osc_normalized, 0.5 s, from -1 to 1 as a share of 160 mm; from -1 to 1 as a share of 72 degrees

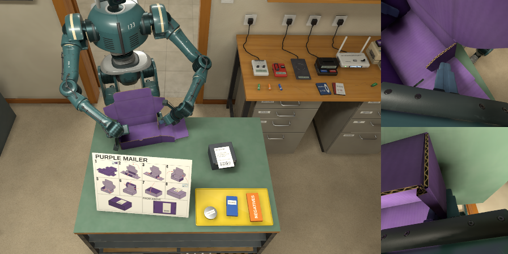R 459 -96 910, -53 2 -85, -1 -100 -2, 9. L 454 134 930, -35 -53 -77, -63 74 -23, 0. Base. Camera 1459 14 2269, -57 16 -81, 24 97 2

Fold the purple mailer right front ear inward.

[0.000, 0.000, 0.000, 0.000, 0.000, 0.000, 0.92, 0.176, 0.185, 0.199, 0.189, -0.044, 0.368, 0.70, 0.000, 0.000, 0.000]
